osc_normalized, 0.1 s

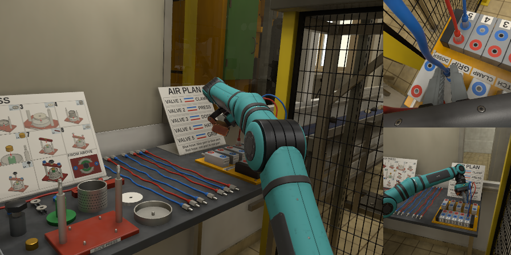R 673 -712 105, -56 -36 -75, -49 87 -5, 11. Base. Camera 99 385 402, 61 -76 -22, -78 -63 4

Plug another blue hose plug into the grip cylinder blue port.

[0.000, -0.001, -0.018, 0.019, -0.005, 0.000, 1.00, 0.000, 0.000, 0.000]
